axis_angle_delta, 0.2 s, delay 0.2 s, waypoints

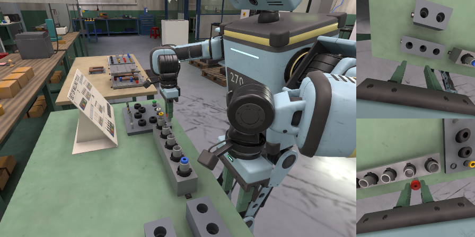R 378 -92 1012, -1 -1 -100, 0 -100 1, 25. L 378 401 1058, 0 0 -100, -1 -100 0, 46. Base. Camera 592 655 1413, -28 -83 -48, -95 32 1

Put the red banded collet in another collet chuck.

right position: 0.7 5.3 -0.2; rotation: 0.29 -0.82 -0.50 0.7; gripper: 0.0
left position: 0.0 0.0 0.0; rotation: -0.16 -0.23 0.96 0.6
base: 0.0 0.0 0.0
